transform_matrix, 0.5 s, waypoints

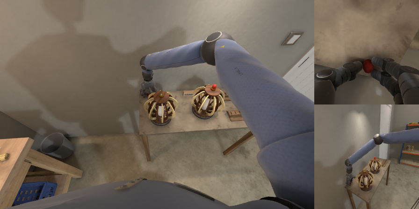R 862 187 25, 15 6 -99, -42 91 0, 18, tips 0 -20 177, 15 20 178, -15 20 178. Base. Head 8 53. Camera 132 9 870, 60 8 -80, 14 -99 0
matrix: -0.897 -0.417 0.147 0.862 -0.412 0.909 0.065 0.187 -0.160 -0.002 -0.987 0.025; gripper: 0.018; thumb: 0.000 -0.020 0.177; index: 0.015 0.020 0.178; middle: -0.015 0.020 0.178
base: 0.000 0.000 0.000
head: 0.136 0.921

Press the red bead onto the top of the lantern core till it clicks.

matrix: -0.897 -0.416 0.150 0.862 -0.412 0.909 0.062 0.186 -0.163 -0.006 -0.987 0.023; gripper: 0.000; thumb: 0.000 -0.006 0.172; index: 0.015 0.011 0.175; middle: -0.015 0.009 0.175
